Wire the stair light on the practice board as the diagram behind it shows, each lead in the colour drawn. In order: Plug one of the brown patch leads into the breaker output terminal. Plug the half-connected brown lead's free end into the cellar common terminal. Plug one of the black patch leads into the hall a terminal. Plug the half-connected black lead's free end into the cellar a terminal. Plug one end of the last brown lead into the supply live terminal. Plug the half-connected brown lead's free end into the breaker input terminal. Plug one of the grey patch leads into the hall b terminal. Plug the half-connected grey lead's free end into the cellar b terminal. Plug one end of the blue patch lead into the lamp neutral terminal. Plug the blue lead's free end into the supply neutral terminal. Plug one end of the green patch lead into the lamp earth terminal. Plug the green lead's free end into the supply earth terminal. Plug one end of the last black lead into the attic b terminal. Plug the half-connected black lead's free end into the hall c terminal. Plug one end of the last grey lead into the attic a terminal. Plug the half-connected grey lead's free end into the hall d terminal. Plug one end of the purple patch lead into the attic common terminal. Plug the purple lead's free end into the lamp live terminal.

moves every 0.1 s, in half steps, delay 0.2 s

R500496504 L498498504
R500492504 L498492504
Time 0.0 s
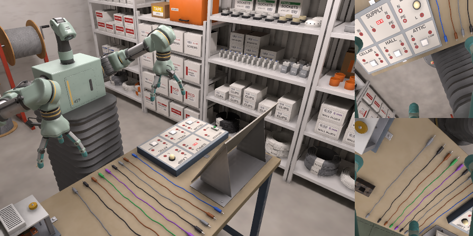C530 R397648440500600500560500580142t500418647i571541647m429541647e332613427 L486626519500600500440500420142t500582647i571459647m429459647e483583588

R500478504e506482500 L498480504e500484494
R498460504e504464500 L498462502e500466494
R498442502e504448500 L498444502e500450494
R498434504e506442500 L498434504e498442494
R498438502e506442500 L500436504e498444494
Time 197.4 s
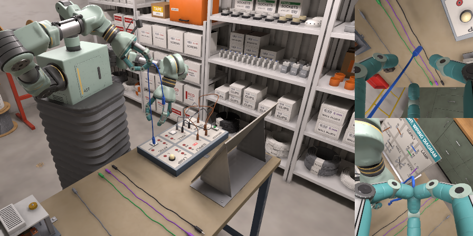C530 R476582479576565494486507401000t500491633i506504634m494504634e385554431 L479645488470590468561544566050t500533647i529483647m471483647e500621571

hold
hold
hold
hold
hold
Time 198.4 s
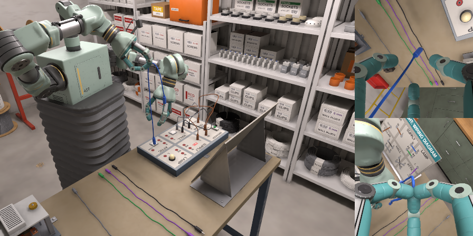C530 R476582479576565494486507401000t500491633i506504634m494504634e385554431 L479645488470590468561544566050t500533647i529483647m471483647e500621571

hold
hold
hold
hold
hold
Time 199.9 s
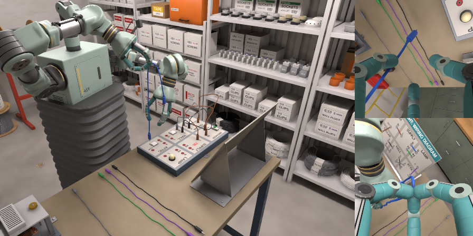C530 R476582479576565494486507401000t500491633i506504634m494504634e385554431 L479645488470590468561544566050t500533647i529483647m471483647e500621571

hold
hold
hold
hold
hold
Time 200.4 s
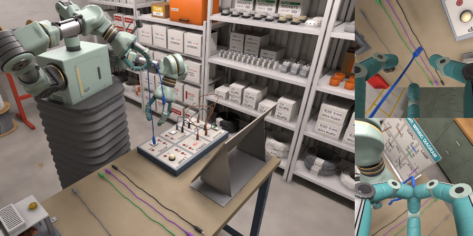C530 R476582479576565494486507401000t500491633i506504634m494504634e385554431 L479645488470590468561544566050t500533647i529483647m471483647e500621571

hold
L494510498t500495500i496502500m505503500
L490522494t500487500i490506500m511507500
L484542491t500487500i490506500m512507500
L479554487t500494500i491505500m506503499
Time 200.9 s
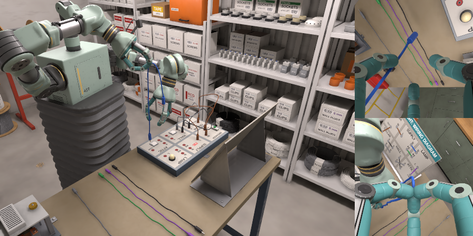C530 R476582479576565494486507401000t500491633i506504634m494504634e385554431 L479645488470590468561544566048t500532647i528484647m472484647e500621571

L477564485t500497500i495503500m505502499
L477564483t500497499i497501499m504502498
L481552487t500493498i494503497m508505497
L486538491t500499500i499501500m500501500
L492520496m498499501
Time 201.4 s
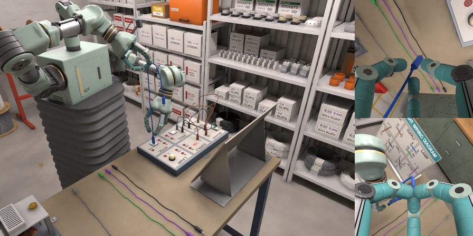C530 R476582479576565494486507401000t500491633i506504634m494504634e385554431 L475657485470590468561544566023t500519647i517490647m484490646e497630569

L494508500t500503501e494514494
hold
hold
hold
hold
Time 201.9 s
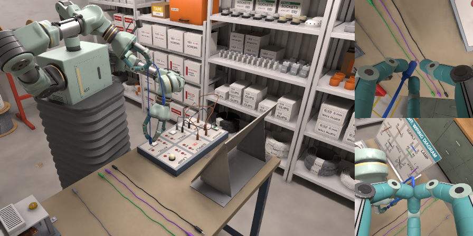C530 R476582479576565494486507401000t500491633i506504634m494504634e385554431 L473663483470590468561544566021t500518647i516491647m484491646e496634568

hold
hold
hold
hold
hold
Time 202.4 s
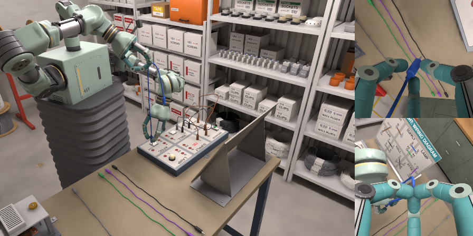C530 R476582479576565494486507401000t500491633i506504634m494504634e385554431 L473663483470590468561544566021t500518647i516491647m484491646e495634568

L494498502t500495500i496502500m503502500
L490498502m504502500
Lt500495500i496502500
Lt500495500i495503500m504502500
Lt500495500m504502500
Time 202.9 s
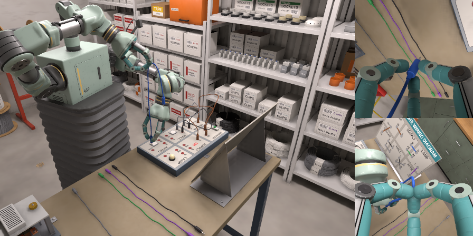C530 R476582479576565494486507401000t500491633i506504634m494504634e385554431 L473663483470590468561544566015t500515647i513492647m486492646e495634567

Lt500496498i495503497m504502498
Lt500490494i486508491m514508492
Lt500483489i478513483m522513484
Lt500481488i476513482m525514482
hold
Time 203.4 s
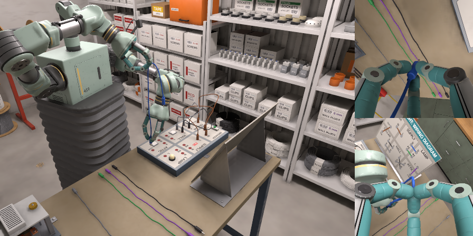C530 R476582479576565494486507401000t500491633i506504634m494504634e385554431 L472663483470590468561544566009t500511647i511494646m488493647e495634567

Li477512484
Lt500483490
hold
hold
hold
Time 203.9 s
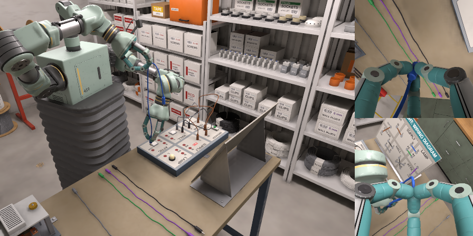C530 R476582479576565494486507401000t500491633i506504634m494504634e385554431 L472663483470590468561544566007t500510646i510495646m488494646e495634567

hold
R508508500498494500500 L511496511502494500500
R522520497498486502500 L525496523502486500500
R546536502496480504500 L552496544506472498500
R567542509496476506500 L571498559508460498500
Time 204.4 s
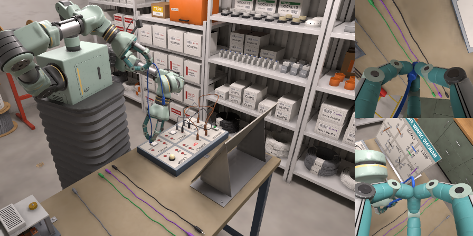C530 R476582479576565494487507401000t500491633i506504634m494504634e385554431 L473663483470590468561544566007t500510646i510495646m488494646e495634568

R581548516494472508500 L588498572510452498500
R585554518494470508500 L592500576510448500500i477511484m525513482
R583566514494468508500 L590506574512448499500
R574578504494468508500 L581518568512448499500
R560604491496468508500 L567544555512450497500
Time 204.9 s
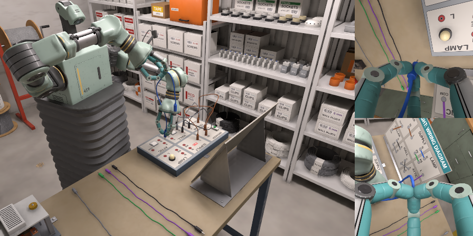C530 R491592480572569506506503400000t500491633i506504634m494504634e397562430 L489663495481592466538538584007t500510646i510495646m488494646e499633581

R543626480496468506500 L550570542512452497500
R527640469496470506500 L533588528510460498500
R512638463496474506500 L521590517506470498500
R500624464496478506500 L510580509504482498500
R494606468496480504500 L502568506
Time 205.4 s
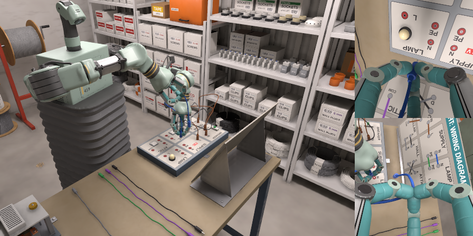C530 R505617479564574521530501405000t500491633i506503634m494504634e408579428 L504675507494595470504530595007t500510646i510495646m488494646e499638592

R493572478 L498548504t500482489i477513483m524514483
R496542490 L496532502
R498514500 L496514500
hold
hold
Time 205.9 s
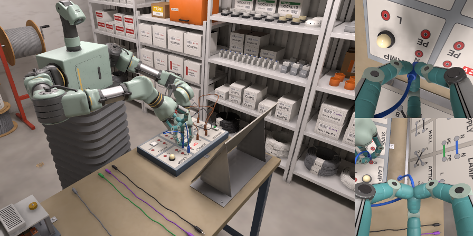C530 R505639472558576527543500409000t500491633i506504634m494504634e407593424 L506690509497596471496528596007t500510645i510495645m488494646e495647594

hold
hold
hold
hold
L498496500
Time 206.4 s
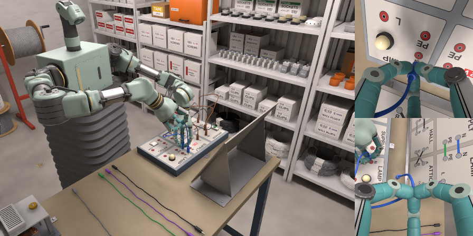C530 R505640472558577527542500409000t500491633i506504634m494504634e407593424 L506691508497596471496529596007t500510645i510495645m488494646e495647594

R496496500
hold
hold
R498498502
hold
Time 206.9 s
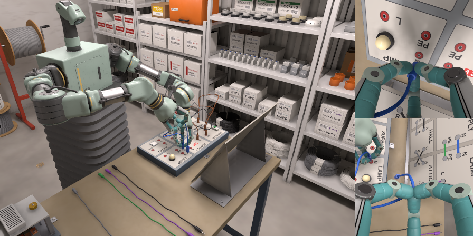C530 R505640472558577527542500409000t500491633i506503634m494504634e407593424 L506690508497596471496529596007t500510645i510495645m488494646e495647593

hold
hold
hold
hold
hold
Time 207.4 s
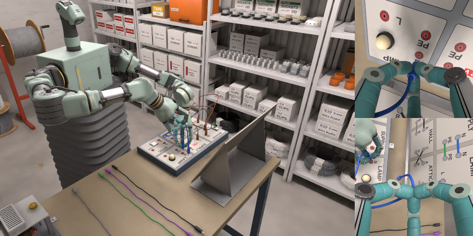C530 R505640472558577527542500409000t500491633i506504634m494504634e407593424 L506690508497596471496529596007t500510645i510495645m488494646e495647593

hold
hold
hold
hold
hold
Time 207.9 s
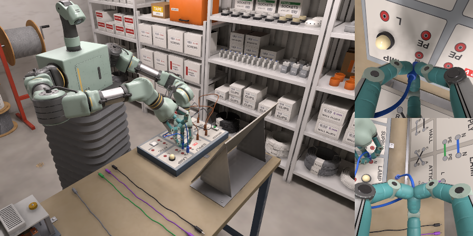C530 R505640472558577527542500409000t500491633i506504634m494504634e407593424 L506690508497596471496529596007t500510645i510495645m488494646e495647593

hold
hold
hold
hold
hold
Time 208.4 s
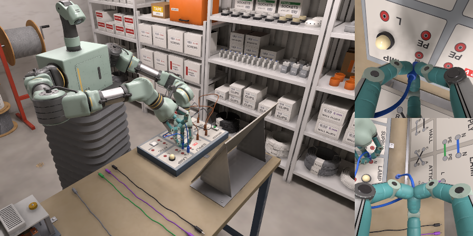C530 R505640472558577527542500409000t500491633i506503634m494504634e407593424 L506690508497596471496529596007t500510645i510495645m488494646e495647593

hold
hold
hold
L498500500
L498504500
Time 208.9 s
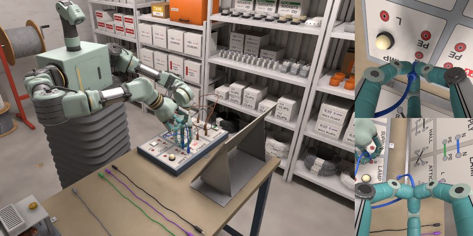C530 R505640472558577527542500409000t500491633i506504634m494504634e407593424 L506690508497596471496529596007t500510645i510495645m488494646e495647593

L498508500
L498508500
L498510500
L498510500
L498510500
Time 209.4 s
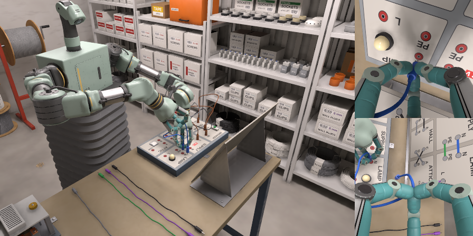C530 R505640472558577527542500409000t500491633i506504634m494504634e407593424 L506692508497596471496529596007t500510645i510495645m488494646e495648593

L498510500
L498510500
L498510500
L498510502
L498512502
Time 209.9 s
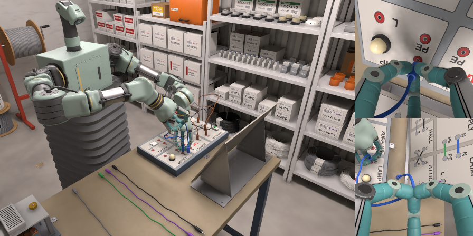C530 R505640472558577527542500409000t500491633i506504634m494504634e407593424 L506695508497596471496528596007t500510645i510495645m488494646e494650593

L498512502
L498512504
L496516504
L496518504
L496520504
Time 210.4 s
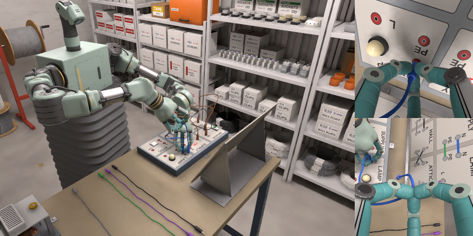C530 R504640472558576527542500409000t500491633i506504634m494504634e407593424 L506697508498596471496529596007t500509645i510495645m488494646e493651593

L496520506
L496520506
L496522506
L496522506
L498522506
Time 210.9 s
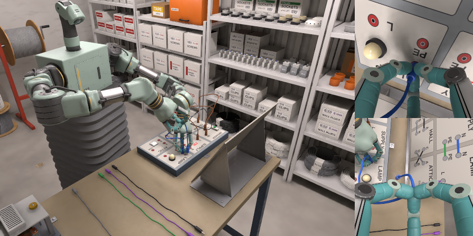C530 R504640472558576527542500409000t500491633i506504634m494504634e407593424 L506698508498595470497530595006t500509645i510494645m489493646e493652594

hold
hold
L496516504t500487492i479512486m520513486
L496510504t500495497i491505495m509506495
L496498504t500501500i500500501m500500501
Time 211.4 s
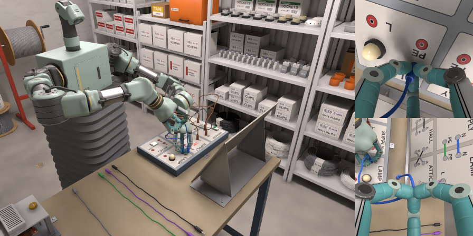C530 R504640472558576527542500409000t500491633i506504634m494504634e407593424 L506698508498595470497530595006t500507644i510494645m489492646e493652594

L498484506t500502500i501499500m499500500
L498466510t500504501i502499500m498499500
L501446516t500504500i503498499m498499499
L509428524t500512501i509495499m491495499
L519416529t500515502i511493500m490495500
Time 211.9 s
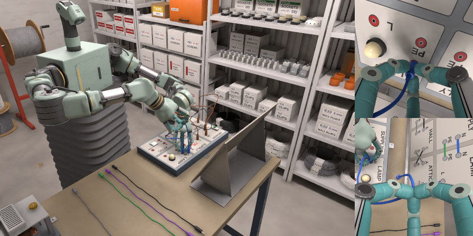C530 R505640472558577527542500409000t500491633i506504634m494504634e407593424 L506695509497596471496529596013t500510644i513493646m486491647e493651594

L534408532500502500500t500513502
L541404528498506500500m496499501
L541412512496514502500
L534422492494524502500t500501500
L529432471492532500500t500501500
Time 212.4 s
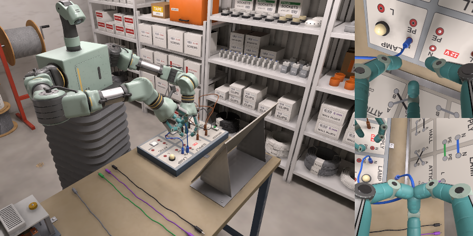C530 R505640472558577527542500409000t500491633i506504634m494504634e407593424 L512676515497596471498529596039t500527646i524486646m476486647e499639599

L524438455490538500500
L524444449490542500500
L521446447490542500500
L524444449490542500500
L524444449488542501500
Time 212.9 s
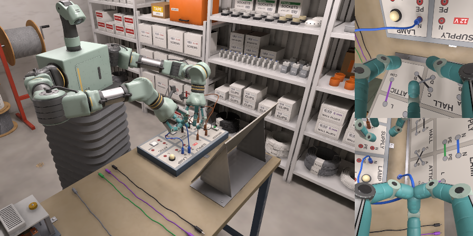C530 R505640472558577527542500409000t500491633i506504634m494504634e407593424 L519662507487593467524535590040t500528646i525486646m476486647e502628592

L519448447488542501500
L513454445490538498500
L495474442492530498500
L479494443494520498500
L470510451498510500500
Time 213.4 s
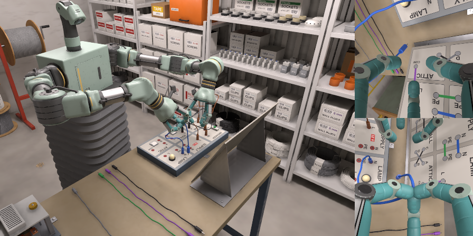C530 R505640472558577527542500409000t500491633i506504634m494504634e407593424 L524651495475591465550543575040t500528646i525486646m476486647e502615575

L470512465
L479508483
L490504496
hold
hold
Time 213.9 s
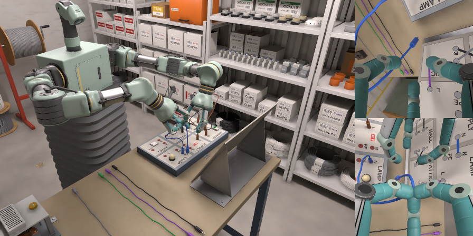C530 R505640472558576527542500409000t500491633i506504634m494504634e407593424 L519653485473590466555543571040t500528646i525486646m476486647e499614566

hold
hold
hold
L496498504
hold
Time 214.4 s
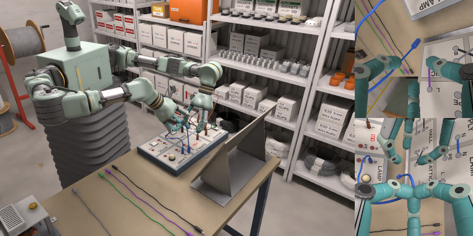C530 R505640472558576527542500409000t500491633i506504634m494504634e407593424 L519653485473590466555544571040t500528646i525486646m476486647e499614566

hold
L496498504
hold
hold
hold
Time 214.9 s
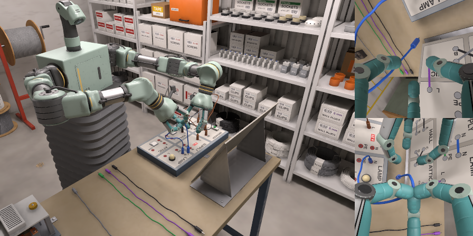C530 R505640472558577527542500409000t500491633i506504634m494504634e407593424 L519653486473590466555544571040t500528646i525486646m476486647e499614566

hold
hold
hold
hold
hold
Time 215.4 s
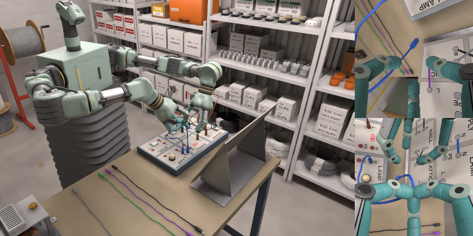C530 R505640472558577527542500409000t500491633i506504634m494504634e407593424 L518653486473590466555544571040t500528646i525486646m476486647e499614566

hold
hold
hold
L492512498t500496500i497502500m505503499
L486530493
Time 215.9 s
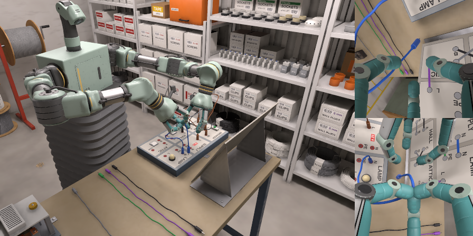C530 R505640472558577527542500409000t500491633i506504634m494504634e407593424 L519653486473590466555544571040t500528646i525486646m476486647e499614566

L479552487t500496500i497502500m505503500
L477564481500500498500t500497500i497502500
L473572479t500499500i498501500m502501500e485550475
L473572479t500492497i490506496m510506495e483550473
L477562483t500498500i498501500m503502499e481546477
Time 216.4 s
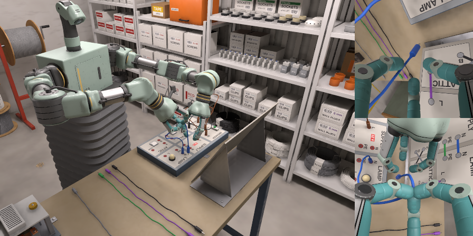C530 R505640472558577527542500409000t500491633i506504634m494504634e407593424 L516663483473590466555543571030t500523646i521488646m481489647e498620565

L481546489t500492497i490505496m510506495
L488524495500500498500t500503501i503498502m495497502
Lt500503502
Lt500505502i506497503m492495504
Li502499501m496498502
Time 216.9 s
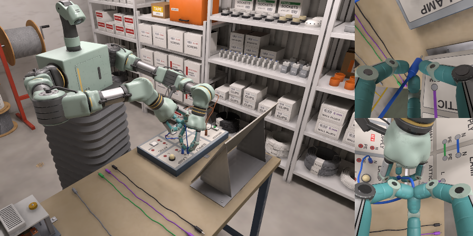C530 R505640472558577527542500409000t500491633i506504634m494504634e407593424 L512675479474590466555543571018t500518645i515491645m486492644e495629562

hold
hold
hold
hold
L500496504
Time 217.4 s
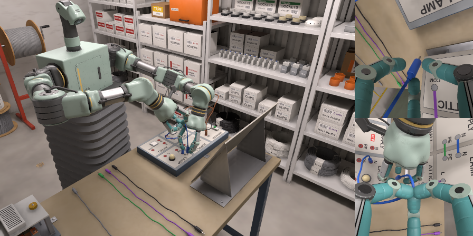C530 R505640472558576527542500409000t500491633i506504634m494504634e407593424 L512675479474590466556543571027t500522646i519489647m481489647e495629562

hold
hold
hold
L492498498t500496500i496502500m504502500
L490498496m505503500
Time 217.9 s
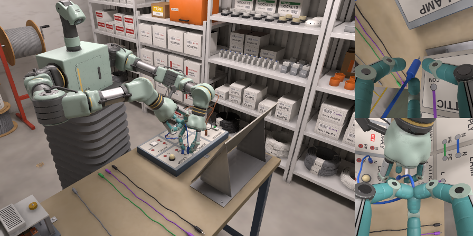C530 R505640472558576527542500409000t500491633i506504634m494504634e407593424 L512675479474590466555543571027t500522646i519489647m481489647e495629562

L490498496t500496500i496503500m505503499
Lt500496500i496503500m505503499
Lt500496500i496503500m505503500
Lt500496500i495502500m504502500
Lt500496500i495502500m504502500
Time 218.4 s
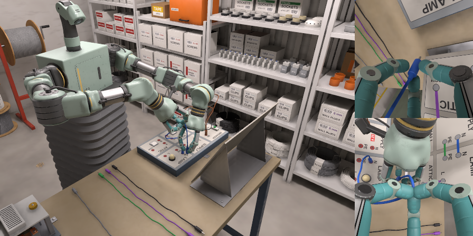C530 R505640472558576527542500409000t500491633i506504634m494504634e407593424 L511675478474590466555543572015t500516646i514493647m487493646e495629562

Lt500497499i495503498m505502498
Lt500490495i486508491m515508491
Lt500483490i478513483m523513483
Lt500481488i475514481m525514481
Lt500482489i476513482m524513482
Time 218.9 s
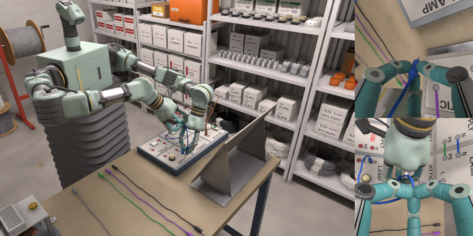C530 R505640472558576527542500409000t500491633i506504634m494504634e407593424 L511675478474590466555543571008t500513646i511494647m490495646e495629562

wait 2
Rt500504497i493496494m507496494
Rt500496499i502501497m498501497
Rt500486500i513507499m488507499
Rt500484501i516509500m484509500
Rt500488501
Rt500495500
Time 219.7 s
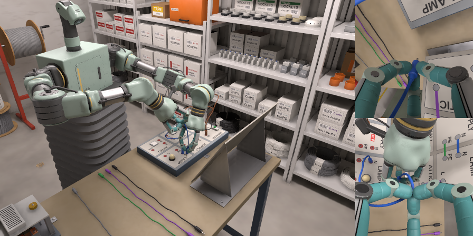C530 R505640472558576527542500409007t500486632i509505632m491505632e407593424 L511675478474590466555543571007t500512646i510494646m490495646e495629562

Ri503502500m497502500
hold
hold
hold
R494494502
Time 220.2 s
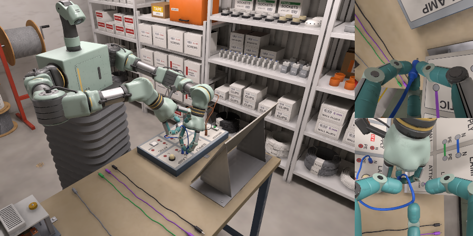C530 R505640472558576527542500409035t500474633i522513633m478513633e407593424 L511675478474590466555543571007t500512646i510494646m490495646e495629562

R490488498 L498496506500498500500
R476476493500500502500 L499494520502490500500
R457462486502502504500 L502492542506476500500
R435470479504510510500 L504488572510458500500
R415498476507520520500 L507482596512442499500
R401538475509532530500e449494478 L508482614514430497500
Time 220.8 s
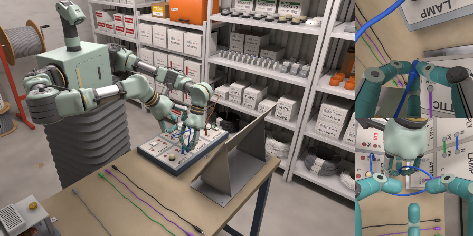C530 R500636470558577527541501409036t500474633i522513633m478513633e404591422 L512674482477591466549541577007t500512646i510494646m490495646e496630565

R395566475512540537500e451504478 L510482620516426497500
R393584475512544539500e457516480 L508494614516424499500
R391590473512546539500e459522482 L509510604516426499500
R391592473508548540500 L506536584514434499500
R391592473506550538500 L505556562512450499500
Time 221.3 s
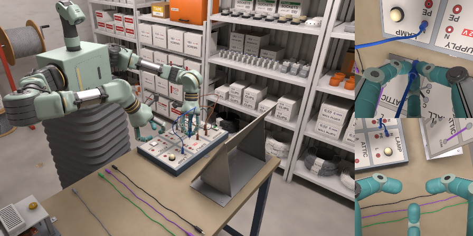C530 R477648464544587520513516402036t500474633i522513633m478513633e391590417 L514672507497595470501530595007t500512646i510494646m490495646e500634589

R393592475504550538500 L502568538508468500500
R395594475502552536500 L501570520504484500500
R407602479500552534500 L498558506502494500500
R421614482498554532500 L498542502
R439622487496552532500 L498524500
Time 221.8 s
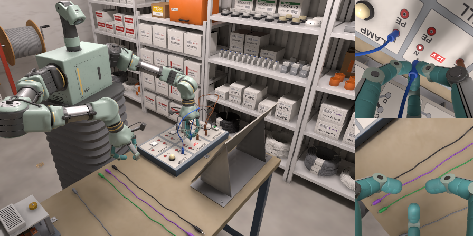C530 R452670457523597511469518407036t500474633i522513633m478513633e382596413 L516685518506597477472524593007t500512646i510494646m490495646e498642599

R451624490493550530500
R464606494491542524500
R474578497493532516500
R484544499494518510500
hold
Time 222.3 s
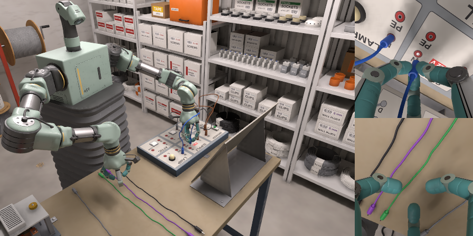C530 R439696454503600502434503425036t500474633i522513633m478513633e385609413 L516690518506597477471524593007t500512646i510494646m490495646e496645599

hold
R498498502
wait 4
L498498500
hold
hold
hold
L500500502
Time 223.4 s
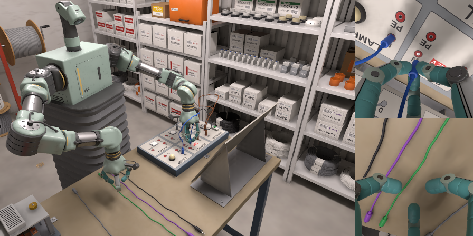C530 R438701453500600500430500429036t500474633i522513633m478513633e387613414 L516690518506597477472524593007t500512646i510494646m490495646e496645599

L500502500
L498506500
L498508500
L498512500502500498500
L500512500
L498512500
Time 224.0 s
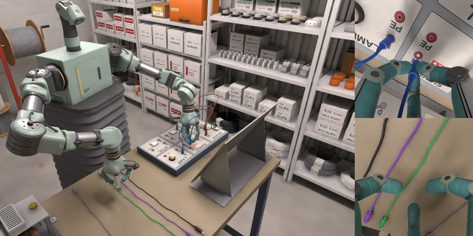C530 R438701453500600500430500429036t500474633i522513633m478513633e387613414 L516692518506597477472524593007t500512646i510494646m490495646e496646599

L498510500
L498510502
L498512502
R498498502500502500500 L498514502
L498516504
